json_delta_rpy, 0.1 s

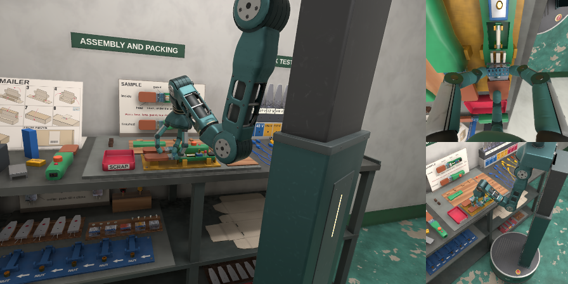R 402 5 64, 7 20 -98, -54 83 13, 53, tips 0 -30 154, 30 17 155, -34 20 152. Base. Camera -313 537 357, 67 -70 -27, -70 -71 8

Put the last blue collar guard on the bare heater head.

{"arm": {"grip": 0.33, "thumb": {"thumb_x": 0.0, "thumb_y": -2.8, "thumb_z": 1.1}, "index": {"index_x": 3.0, "index_y": 2.0, "index_z": 1.0}}}
